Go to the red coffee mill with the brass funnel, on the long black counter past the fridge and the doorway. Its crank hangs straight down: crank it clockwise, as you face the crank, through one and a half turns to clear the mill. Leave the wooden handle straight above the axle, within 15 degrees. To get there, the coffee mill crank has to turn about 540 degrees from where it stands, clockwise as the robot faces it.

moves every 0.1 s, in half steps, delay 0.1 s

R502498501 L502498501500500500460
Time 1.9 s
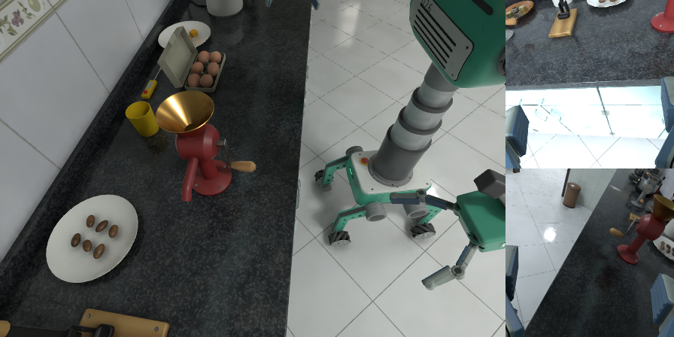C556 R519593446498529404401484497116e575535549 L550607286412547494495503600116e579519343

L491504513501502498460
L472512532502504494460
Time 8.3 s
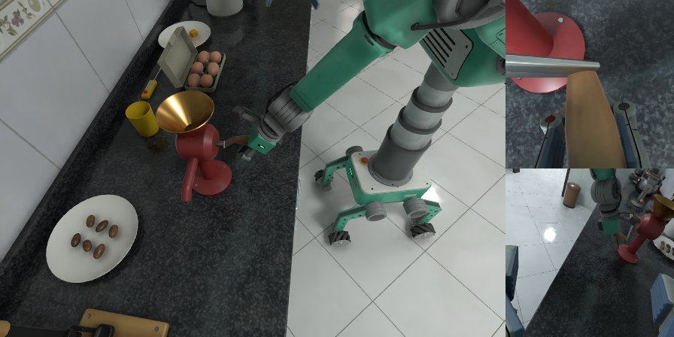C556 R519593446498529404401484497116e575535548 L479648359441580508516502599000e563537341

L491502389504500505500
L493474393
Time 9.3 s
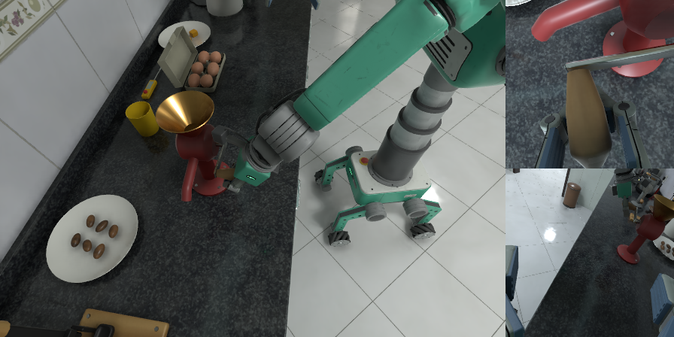C556 R519593446498529404401484497116e575535549 L476622326444583508516501599000e572527336

L516426570498500492500
L517448583500500493500
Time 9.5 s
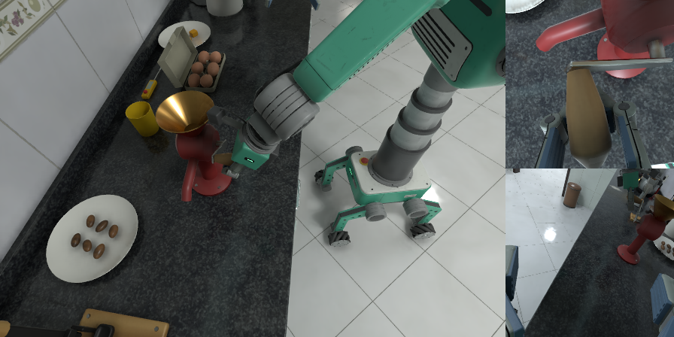C556 R519593445498530405401484497116e575535549 L477614330447584508515500599000e575523345

L516472589500500493500
L512492577
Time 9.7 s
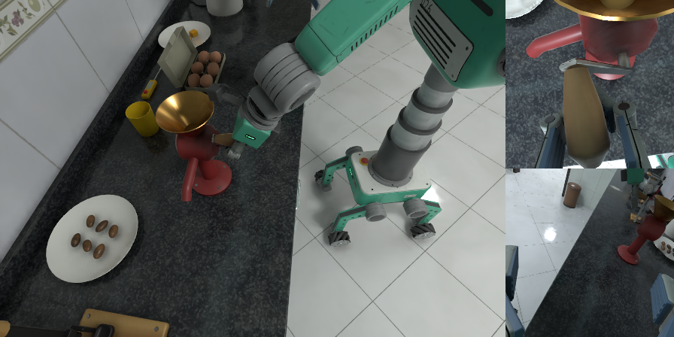C556 R519593445498530405401484497116e575535549 L478609335448585508515500599000e577520354

L508502560
L507504533
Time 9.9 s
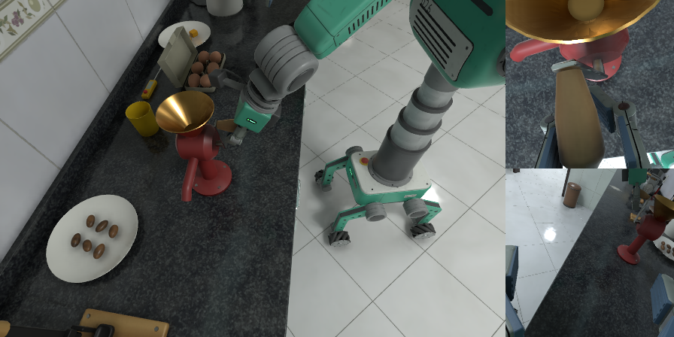C556 R519593446498530404401484497116e575535549 L479608344450586507515500599000e578520361

hold
L505506508
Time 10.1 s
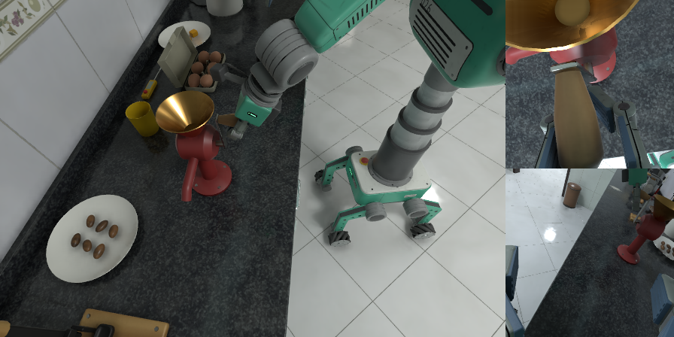C556 R519593446498529404401484497116e575535549 L479608347449586507515500599000e579519363

L503506507
L503506507500502500540
L506506506500500500540
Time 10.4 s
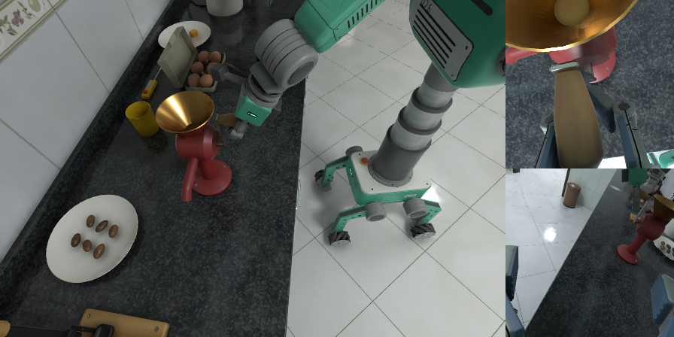C556 R519593446498530404401484497116e575535549 L479608347450586508515500599000e579519364

L508504505500500500540
L521500504499500497540
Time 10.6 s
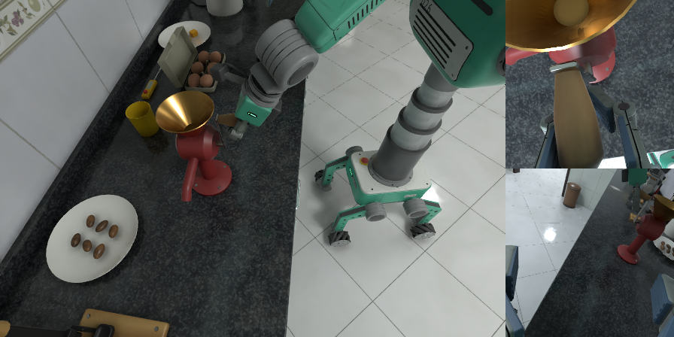C556 R519593446498529404401484497116e575535549 L479608347449586508516500599000e579519363

L535496501498500499540e514486493
L555486493500500500540e533472486
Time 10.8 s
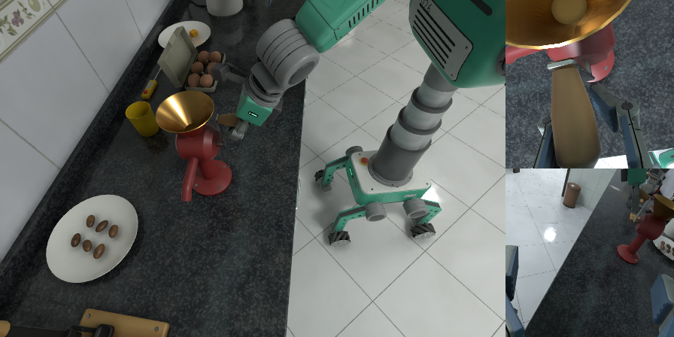C556 R519593446498529404401484497116e575535549 L481608347450586508516500599016e580519364

L570476488502500501540
L575468487500500500540
